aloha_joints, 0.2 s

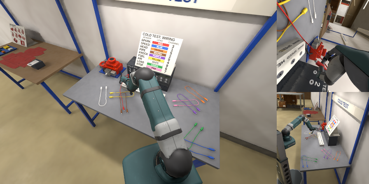R joints -5 61 87 -41 -68, 811 45 147, 75 -49 -44, 59 80 11, 2, tips 18 33 107, 20 55 110, 6 45 63. Torso joints 747. Base. Head -15 49. Camera 15 153 856, 64 -17 -75, -26 -97 0
[-0.094, 1.068, 1.510, -0.717, -1.187, 0.02, 0.018, 0.033, 0.107, 0.020, 0.055, 0.110, 0.006, 0.045, 0.063, 0.747, 0.000, 0.000, 0.000, -0.259, 0.854]

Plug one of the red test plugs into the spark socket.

[-0.060, 0.950, 1.663, -0.668, -0.991, 0.00, 0.020, 0.050, 0.097, 0.023, 0.037, 0.097, 0.006, 0.045, 0.063, 0.747, 0.000, 0.000, 0.000, -0.260, 0.855]
